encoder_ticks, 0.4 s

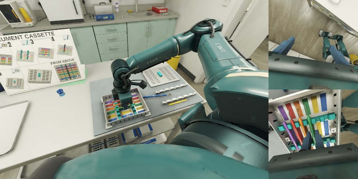R joints 98 50 -112 122 -94 74 -1, 369 -185 38, 0 0 -100, -96 28 0, 13. L joints 22 125 0 113 130 -98 18, 288 404 329, 0 0 -100, 0 -100 0, 110. Torso joints 436. Base. Head -35 46. Camera 95 -47 465, 57 -40 -72, -58 -81 0
3159,2613,773,3439,975,2887,2032,13,2294,3469,2048,3328,3523,935,2258,110,436,0,0,2048,1645,2570

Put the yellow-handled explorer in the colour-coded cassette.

3203,2618,771,3450,1014,2900,2027,13,2294,3471,2050,3326,3525,933,2257,110,434,0,0,2048,1645,2570
